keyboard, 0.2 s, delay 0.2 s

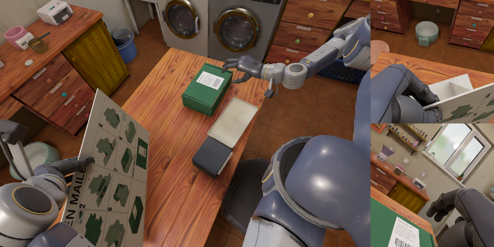R 133 566 543, -54 76 35, -64 -65 41, 52, tips 15 13 125, 24 80 126, 6 81 125, -10 40 66, -21 39 59. L -276 380 127, 21 79 57, 97 -26 0, 0, tips 15 -39 124, 22 -51 126, 4 -51 124, -12 -52 120, -27 -49 109. Base. Camera 1550, -9 87 49, 99 10 0

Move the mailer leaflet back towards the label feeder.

L> d11 r6 w7 e8 ring 1 2 -1
